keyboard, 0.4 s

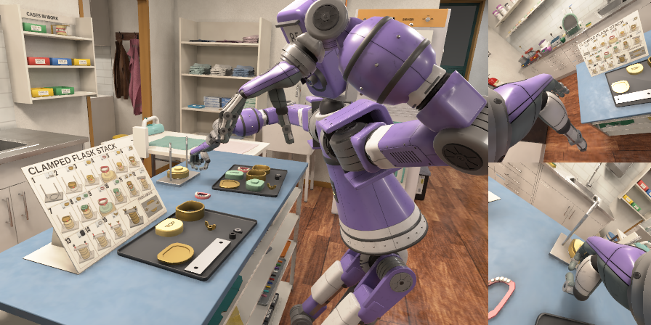R -180 462 1439, 0 100 0, -92 0 39, 0, tips 17 35 107, 19 56 108, 6 44 74, -10 40 66. L 31 129 624, 0 100 0, 100 0 -1, 96, tips 15 12 123, 21 -106 124, 4 -106 125, -13 -107 122. Base. Camera 536, 1 28 96, 100 -4 0

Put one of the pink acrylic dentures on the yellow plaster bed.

R> d9 s38 e28 z33 thumb -2 -15 6 index -2 18 7
